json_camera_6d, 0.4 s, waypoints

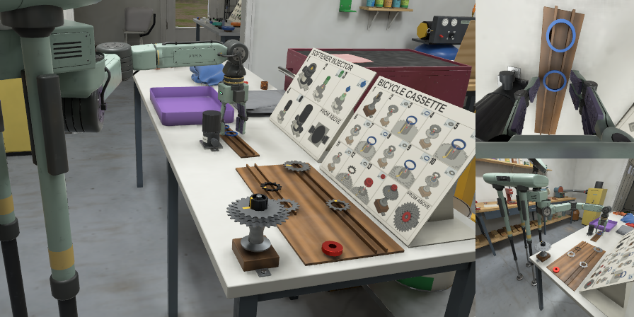R -20 -97 1547, -5 93 38, 87 -14 47, 55. Base. Camera 1322, 5 -93 -37
{"arm": {"position": [-0.020, -0.097, 1.547], "rotation": [-0.489, -0.351, 0.798, 0.871, -0.144, 0.470], "gripper": 0.055}, "base": [0.000, 0.000, 0.000]}

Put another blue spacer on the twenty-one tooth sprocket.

{"arm": {"position": [-0.020, -0.095, 1.548], "rotation": [-0.489, -0.351, 0.799, 0.871, -0.147, 0.469], "gripper": 0.055}, "base": [0.000, 0.000, 0.000]}
